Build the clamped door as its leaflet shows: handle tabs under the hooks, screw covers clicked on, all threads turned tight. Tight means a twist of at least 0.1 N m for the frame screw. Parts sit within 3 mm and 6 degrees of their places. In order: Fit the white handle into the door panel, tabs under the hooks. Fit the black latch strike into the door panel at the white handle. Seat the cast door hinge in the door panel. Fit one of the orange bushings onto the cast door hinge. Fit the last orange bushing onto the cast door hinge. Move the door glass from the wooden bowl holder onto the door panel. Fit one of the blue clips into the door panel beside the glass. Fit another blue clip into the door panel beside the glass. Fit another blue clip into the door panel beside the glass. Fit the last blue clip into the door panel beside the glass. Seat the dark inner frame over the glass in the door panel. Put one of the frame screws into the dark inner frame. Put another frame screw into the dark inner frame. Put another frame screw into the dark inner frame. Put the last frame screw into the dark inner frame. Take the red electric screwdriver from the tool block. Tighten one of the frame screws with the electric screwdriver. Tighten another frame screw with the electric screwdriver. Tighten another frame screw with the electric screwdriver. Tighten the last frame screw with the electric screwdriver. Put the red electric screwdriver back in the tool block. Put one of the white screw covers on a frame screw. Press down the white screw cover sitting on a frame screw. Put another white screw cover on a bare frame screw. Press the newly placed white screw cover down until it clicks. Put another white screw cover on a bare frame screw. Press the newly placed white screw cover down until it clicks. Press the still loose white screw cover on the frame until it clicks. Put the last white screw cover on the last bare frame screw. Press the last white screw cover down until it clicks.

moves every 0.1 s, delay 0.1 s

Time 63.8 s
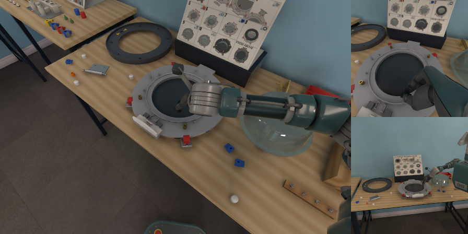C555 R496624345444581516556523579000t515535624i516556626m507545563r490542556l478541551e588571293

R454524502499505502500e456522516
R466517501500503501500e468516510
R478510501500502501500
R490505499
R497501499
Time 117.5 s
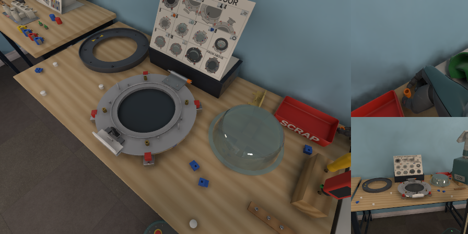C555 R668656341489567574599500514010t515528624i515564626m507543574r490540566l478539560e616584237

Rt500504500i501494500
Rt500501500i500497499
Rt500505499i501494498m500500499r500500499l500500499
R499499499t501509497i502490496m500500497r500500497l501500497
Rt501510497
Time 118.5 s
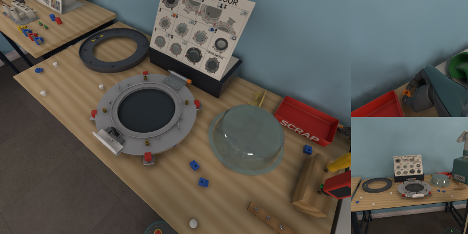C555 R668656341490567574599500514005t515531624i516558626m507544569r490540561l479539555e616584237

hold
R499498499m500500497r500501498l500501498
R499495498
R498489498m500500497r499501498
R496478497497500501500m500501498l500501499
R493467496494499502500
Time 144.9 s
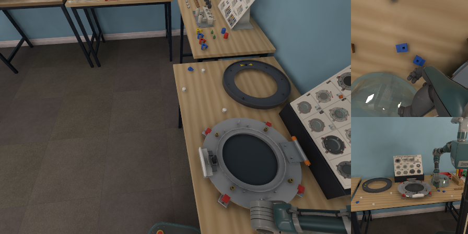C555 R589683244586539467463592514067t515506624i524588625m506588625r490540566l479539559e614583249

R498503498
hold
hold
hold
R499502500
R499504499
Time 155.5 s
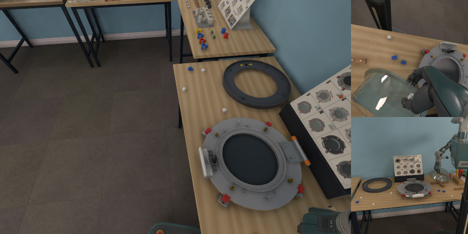C555 R593636245556578473429562533031t515525625i524573625m506572625r490541566l479540559e613540189

R506498497499500498500
R504500498m500498500
R502502499m500497500
R500502499500500499500
Ri500498500
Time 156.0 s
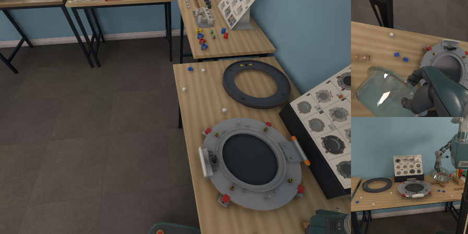C555 R596635244558576472431564532030t515525625i524571625m506570625r490540566l478539560e612539188

Ri500499500
hold
Ri499500500
R500501499m501499500
R501502499
R501502499i501500500
hold
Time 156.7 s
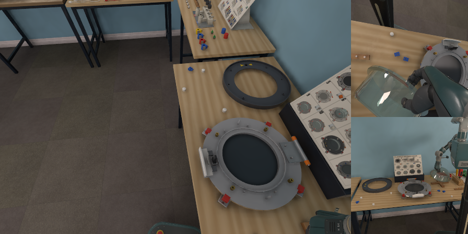C555 R596635243559576472431565532030t515525625i523571625m507569626r490540566l478539560e612539188

Ri501501500
R501502499t500500499
Rm499499499
R500501500
R499499500i500498500
R498498500t500506501i500492500m500500501
Rt500503501i500496500m501500500
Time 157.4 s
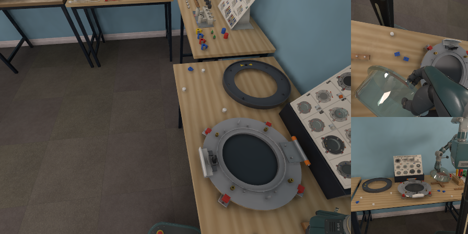C555 R596635243559576472431565532030t515525624i524572626m506569625r490540566l478539560e612539188

Rt501506499i499497499m500496499r500500499l501500499
Rt502515495i499493498m500492497r500500497l501500497
Rt503523491i498488496m499488495
Rt502522491i499487496m499488495r500500497
R500500500t502518493i499489497m499489496r500500497l501500497
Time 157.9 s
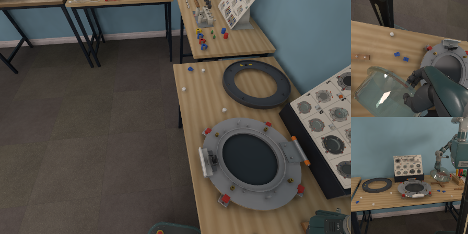C555 R596635243559576472431565532010t516539620i523566624m506564623r490540563l479539557e612539188

Rt502510496m500493497
Rt502512496i499489497m500490497r500500497
Rt502513495i498487496m500489496r500500497l500500498
Rm499488496l500500498
Rt502515494i498487497r500501498l500501498
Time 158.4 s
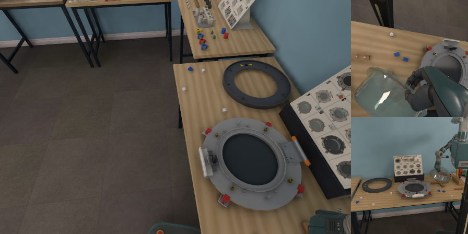C555 R596635243559576472431565532002t516544619i523563624m506560623r490540559l479539554e613539188

Rt502516493i499487496m499488495r500501498
Rt502517493m500488495l500501499
hold
R502500499t502518492i498486496m500487495r499501499l500501499
R505499498501500501500
R510495496502501503500
R516491494503502505500t502519491i498487495r500502499l500501500
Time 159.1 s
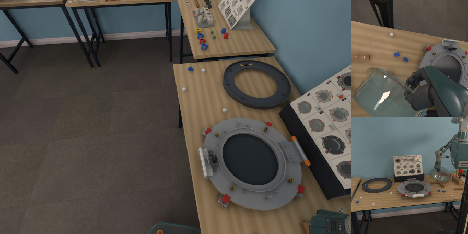C555 R596634243558577473430564532002t517543620i524562625m506559624r490541556l479541551e612539187

R522488492504503507500e479489472
R526487490505503509500e477491472
R528487489506504510500e477493473
R529489488506504510500e480497477
R529491487506503510500
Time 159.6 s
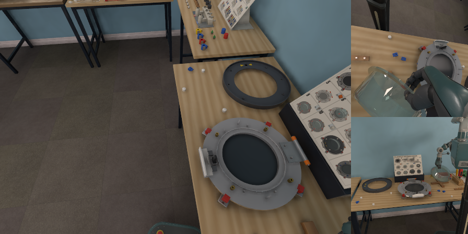C555 R607629240546586476424552540002t517543621i524561625m506558624r490543556l478542551e601534174

R530493486506503510500
R530495485506504510500
R529497484506504510500
R529500483506503510500
R529502482507503510500
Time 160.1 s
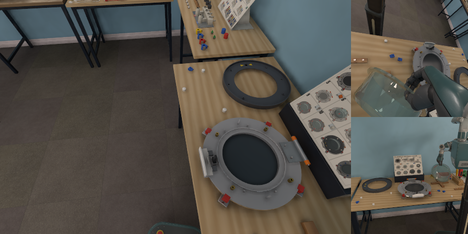C555 R622624232528595483420532550002t516542621i524561625m506558624r490543556l478542551e595536167

R528504482507504510500
R527507482506504510500
R525508483506503509500
R523510484506503508500
R518511487505503507500
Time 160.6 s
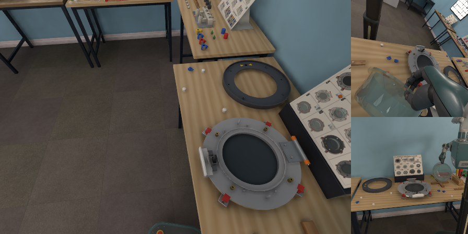C555 R636624223510599494419511558002t516542621i524560625m506558624r490543556l478542551e596543166

R512510491503502505500
R506509496
R501508501500500501500
hold
hold
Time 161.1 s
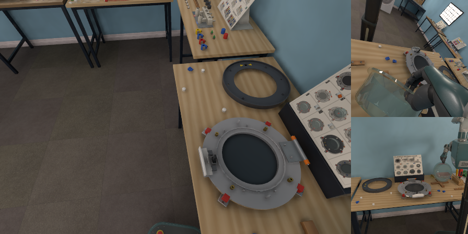C555 R643625218502600499420502560002t516541621i523559624m506557624r490543556l478542551e598547169

hold
R498506503
R498504502
R498502502
R498499502
R497497502
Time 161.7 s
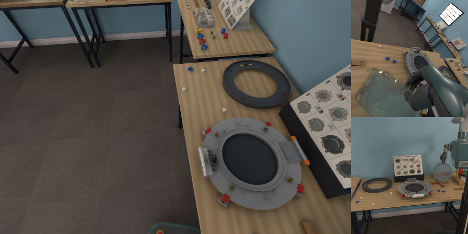C555 R642625218502600499420502560002t516541621i523559624m506557624r490543556l478542551e598547168

R497496502
R498496502
R498496502t502522490i498487496m499487494
hold
hold
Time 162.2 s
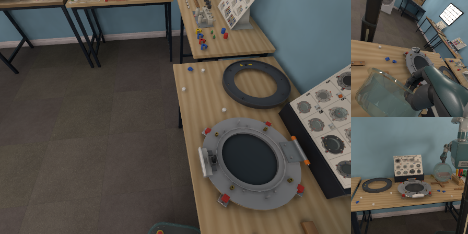C555 R642624218501600499420502560002t516541622i523559625m506557625r490543556l478542551e597547168

R498496502t503524489
R498495502
hold
R499494501
hold
Rt502526487
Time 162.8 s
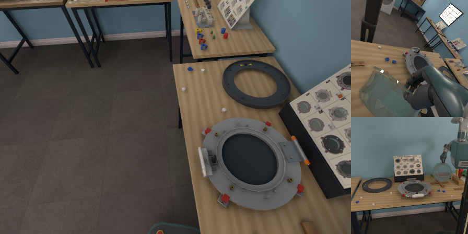C555 R641624218501600499420502560003t517539623i523559625m505557625r490543556l478542551e596547167

hold
hold
hold
R498495502
R498494502
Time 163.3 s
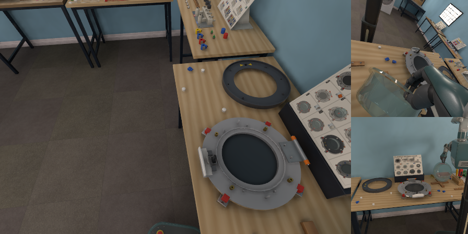C555 R642623218501600499420502560002t516540623i523559625m505556624r490543556l478542551e596547167

R498492501
R498491501
R498485502
R498483504
R498484506500499499500
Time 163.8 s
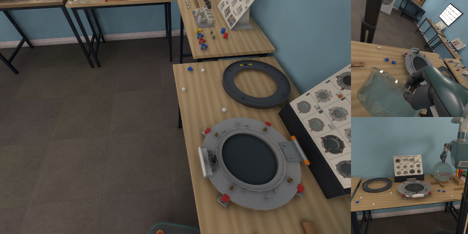C555 R642621218501600499420502560002t516540623i523559625m505556624r490543556l478542551e596545167

R497485509
R498485512500498500500
R497484515
R497485518499498500500
R496486521499497499500
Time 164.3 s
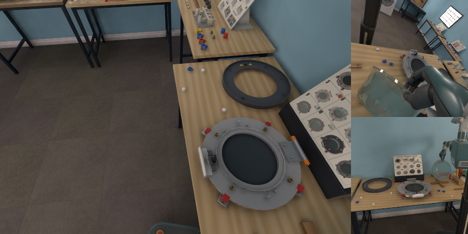C555 R641614223501600500419501559002t516540623i523559625m505556624r490543556l478542551e597544168

R496488523500497499500
R496489525500497500500
R496490527500496500500t501526487
R496491528500496500500
R496491528500497500500
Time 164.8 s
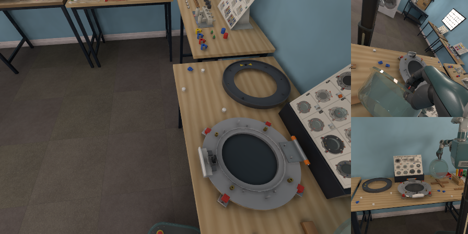C555 R640610235502600499416502554002t516540623i523559625m505556624r490543556l478542551e601543173

R496491527500497499500
R496491527500496499500
R496491527500496499500
R496491527499496500500
R496492527500496500500
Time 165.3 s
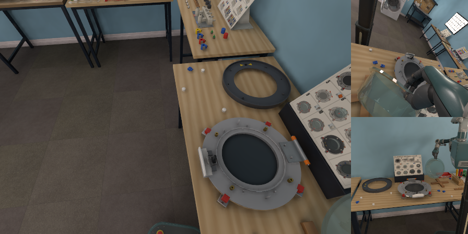C555 R638607249502600500412502548002t516540623i523558625m505556624r490543556l478542551e607544180

R496492527500497499500
R496492527500497499500
R495493527500496499500
R495494527500496500500
R496494526500496500500
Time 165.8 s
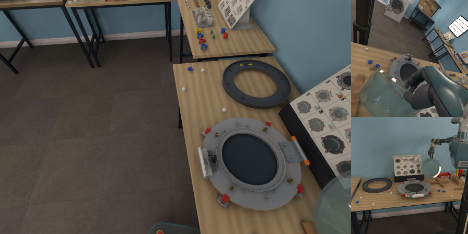C555 R637606263502600499409502542002t516540623i523558625m505556624r490543556l478542551e613545190

R496495526500497499500
R496496526500497499500
R495497526500496499500
R495498526500496499500t501526486m501489494
R495498526500496499500
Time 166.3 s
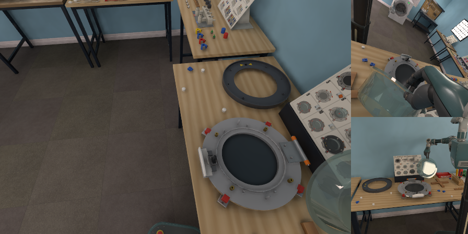C555 R635605277502600499407502536002t516540623i523558625m505556624r490543556l478542551e618548201

R496498526500497499500
R496498526500497500500
R496499525500496500500
R496498525500496499500
R495498526500496499500
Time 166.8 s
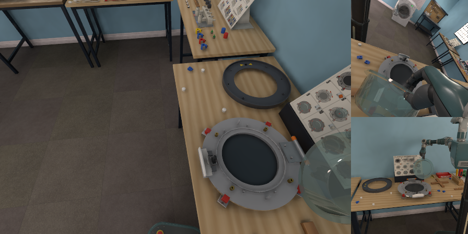C555 R634607291501600499404502530002t516540623i524558625m508558625r490543556l478542551e621551214

R495498526500496499500
R495498524500497499500
R496497522501497499500
R496497520501497499500
R497498517500497499500i498490496m498488495
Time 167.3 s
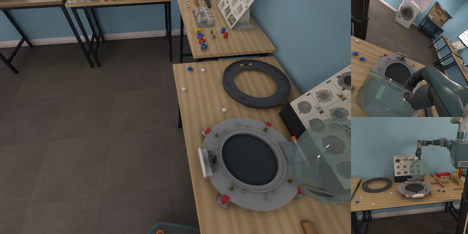C555 R632608304502600500403502523002t516540623i524558625m508558625r490543556l478542551e622554228

R497497515
R497497512500498499500
R496496509
R497496505e499500511
R497495503t503527486m498488494e500498511
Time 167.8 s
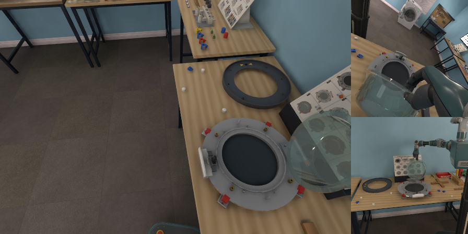C555 R631609312502600500402502520002t516540623i523558625m507558625r490543556l478542551e621556236

Re500498508
hold
hold
R498496499500500500500
R498496499
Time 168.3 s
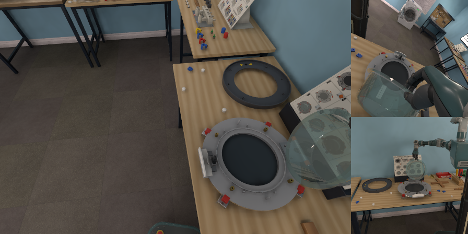C555 R631609313502600500402502519002t516540623i523558625m506557625r490543556l478542551e621555238

R498496499500499499500
R498496498
R498496497500500497500
R499497497499500496500
R499498497499500495500
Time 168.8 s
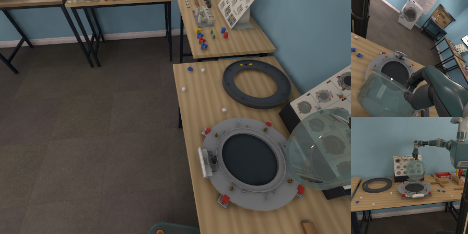C555 R631610313503600499402503519002t516540623i523558625m506557625r490543556l478542551e621555237

R498499497499500494500
R499499497499500494500
R499498497499500494500
R499497497499500495500
R498497497
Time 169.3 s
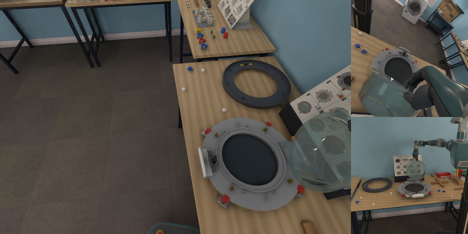C555 R632611312512599498403512519003t516540623i523558625m506558625r490543556l478542551e621555236

R498496498500500498500
hold
hold
hold
hold
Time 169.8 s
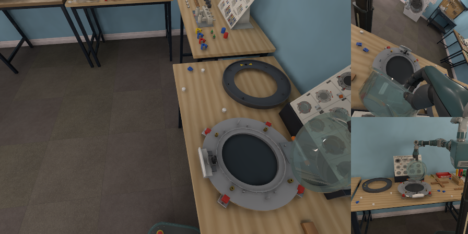C555 R633611312515599497403515518003t516540623i523558625m506558625r490543556l478542551e622555235

hold
R497495498
hold
hold
hold
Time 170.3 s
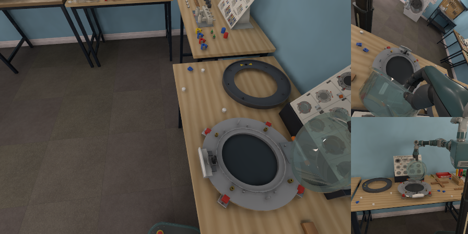C555 R632611312515599497403515518003t516540623i523558625m506557625r490543556l478542551e622555235

R498497499
R497498500
R497500500
R497501500
R497502499t503528485i498491496
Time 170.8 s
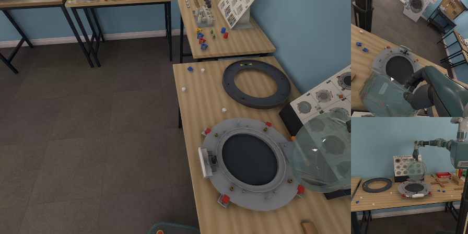C555 R632612312515599497403515518003t516540623i523558625m506557625r490543556l478542551e622555236

R497502499
R498502499
R498501499
R498500498
R498499498
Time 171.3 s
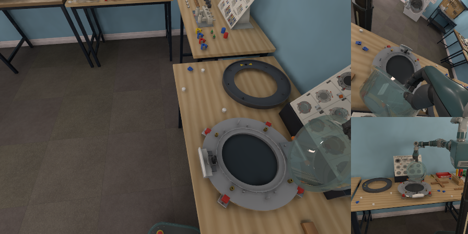C555 R632616312515599497403515518003t516540623i523559625m506558625r490543556l478542551e622556236

R498498499
R498498499
hold
hold
hold
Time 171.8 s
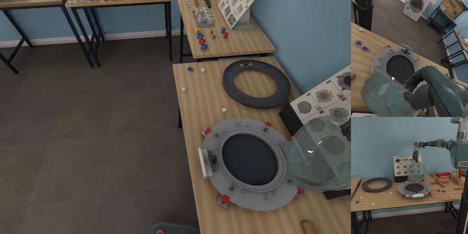C555 R632617312514599497403515518003t516540623i523559625m506558625r490543556l478542551e622556236

hold
R498497499
R498498499
R498498499499501498500
R498498499
hold
Ri499491497
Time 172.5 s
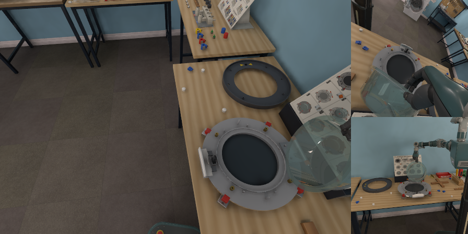C555 R632617312515599497403516519003t516540623i523558624m506558625r490543556l478542551e622556236

hold
R497498499
R494497500500500498500
R490497501500500496500
R483497502499500493500t502529484i499492497
R477497503498500490500
R471497505497500488500
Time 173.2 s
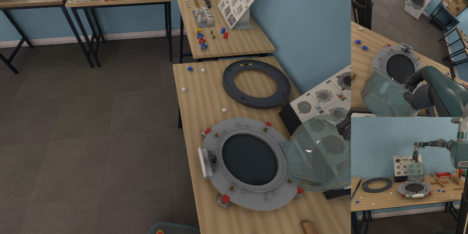C555 R629617313519598497404520519003t516540623i523558625m506558625r490543556l478542551e622556236

R468498506497501488500
R466499507498501489500
R467500507498500490500
R467502507498500491500
R467503506498500493500
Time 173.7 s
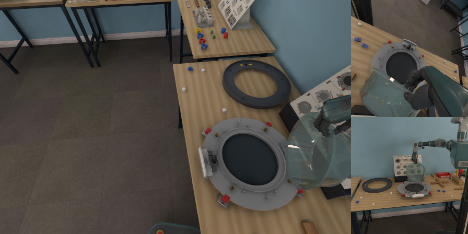C555 R614616317537593493409538518003t516540623i523558625m506558625r490543556l478542551e622556238

R468505506499500494500e498501513
R468506506499500494500e497501516
R469507506499500494500e497500516
R469509506499500494500
R469510506499500494500
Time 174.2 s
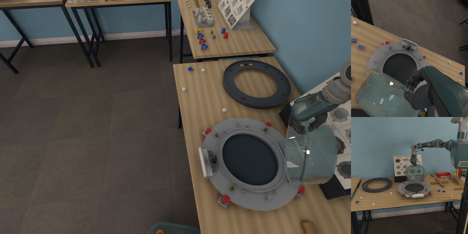C555 R599619320547588491414548517002t516541622i523559625m506558625r490543556l478542551e621557246

R470514505498500494500
R471515505499500494500t501519491i499494499m500490496
R472516505499500493500
R473516506499500492500t501521489i499491497m499488494
R473517506498500492500t501519491
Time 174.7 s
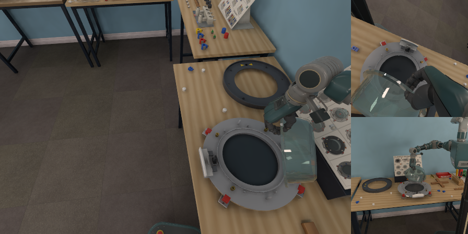C555 R584626323556582489419557516002t516543621i523561626m507559625r490543556l478542551e617560258

R473517505499500493500t501520490i499489496
R473517505499500493500t501523488i498488495m499486493
R474517505499500492500i498487496
R473518505499500492500i498488496e481507528
R473518505499500492500t502523488m500485493
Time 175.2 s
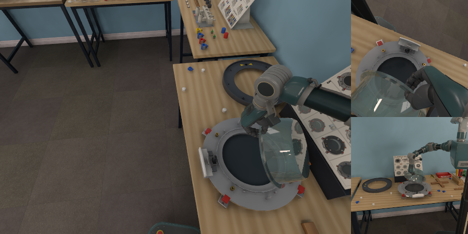C555 R571635326566573487428568514001t516543621i524560625m505559625r490543556l478542551e609565271

R474518505499500492500
R474520505498502491500
R474521505498504491500m500483491
R475522505499505491500
R477522506499506492500
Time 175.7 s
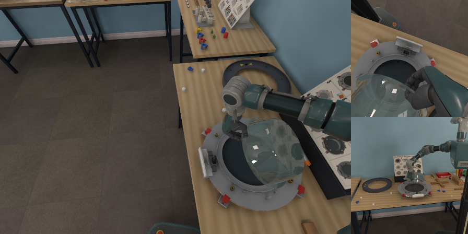C555 R559647328577562482440579513001t515544621i524560626m505559626r490543556l478542551e596571285

R479524505498508492500
R482525504498509492500
R485527503498508492500
R490528503498508493500i498487495
R493526502498508494500
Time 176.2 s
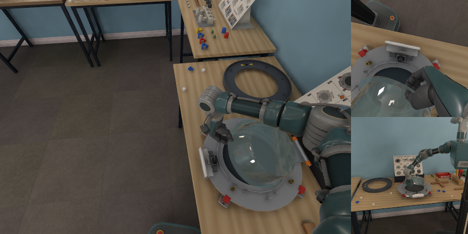C555 R551660330582549469454587517001t515544621i524560626m504559626r490543556l478542551e580581294

R496522500499507496500
R498516499499505498500
R499510500500503499500t504521489m501481490
R500504499
hold
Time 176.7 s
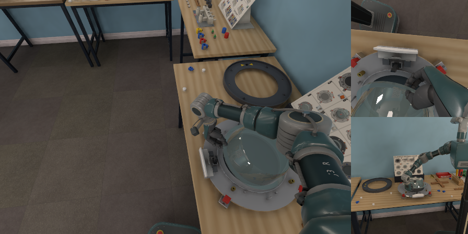C555 R548671330581542459462591519001t514545621i524560626m504560626r490543556l478542551e570588296

R501498499500501500500
hold
hold
R501500499
R500502499501501500500t504520490i497487495e498499501
